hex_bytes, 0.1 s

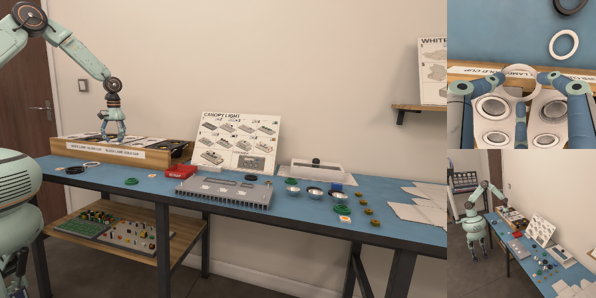R -515 216 1113, 0 100 -1, -72 0 70, 56, tips 0 -36 146, 30 17 146, -32 17 146. Base. Camera 1150, 1 22 98, 100 -3 0

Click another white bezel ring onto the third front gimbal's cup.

7A291D7F4800800800B5B800800800800800800800800800800800800
